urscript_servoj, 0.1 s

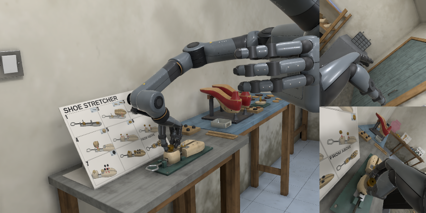R joints 77 44 -91 76 -89 104 -1, 490 -171 76, 0 0 -100, -66 -75 0, 27, tips 16 26 123, 26 69 125, 6 69 124, -14 43 56. L joints 132 20 108 144 -45 -112 -35, 375 425 429, 88 -48 -5, -48 -88 1, 96, tips 17 13 122, 29 -106 123, 6 -107 125, -18 -107 121. Torso joints 692. Base. Camera 533 894 465, -1 -98 -22, -100 3 -6
servoj([1.3387, 0.7631, -1.5858, 1.3246, -1.5524, 1.8226, -0.0233]) # right
rq_move(184) # right
set_thumb([0.016, 0.026, 0.123]) # right
set_index([0.026, 0.069, 0.125]) # right
set_middle([0.006, 0.069, 0.124]) # right
set_ring([-0.014, 0.043, 0.056]) # right
servoj([2.2958, 0.3477, 1.8811, 2.5090, -0.7909, -1.9488, -0.6177]) # left
rq_move(0) # left
set_thumb([0.017, 0.013, 0.122]) # left
set_index([0.029, -0.106, 0.123]) # left
set_middle([0.006, -0.107, 0.125]) # left
set_ring([-0.018, -0.107, 0.121]) # left
set_torso([0.692])
set_base([0.000, 0.000, 0.0000])

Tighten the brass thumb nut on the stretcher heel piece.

servoj([1.4243, 0.7887, -1.6776, 1.5127, -1.7377, 1.7489, -0.3111]) # right
rq_move(183) # right
set_thumb([0.016, 0.025, 0.123]) # right
set_index([0.025, 0.070, 0.124]) # right
set_ring([-0.014, 0.042, 0.058]) # right
servoj([2.2906, 0.3545, 1.8871, 2.5079, -0.7872, -1.9531, -0.6238]) # left
set_torso([0.694])
set_base([0.000, 0.000, -0.0005])
